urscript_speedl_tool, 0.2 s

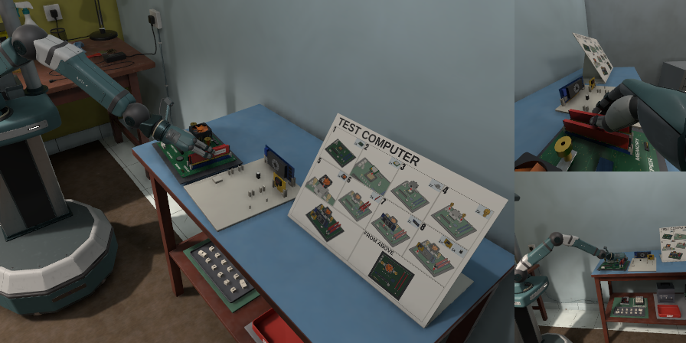R -147 671 1018, 70 66 29, 51 -17 -85, 2, tips 15 39 125, 21 56 125, 5 55 125. Base. Camera 735, 0 59 81, 100 0 0

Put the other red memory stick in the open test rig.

speedl(in_tool([-0.003, -0.001, 0.005, 0.00, 0.03, 0.01]), a=5)
rq_move(255)
set_thumb([0.000, 0.000, 0.000])
set_index([0.000, 0.000, 0.000])
set_middle([0.000, 0.000, 0.000])
set_base([0.000, 0.000, 0.00])
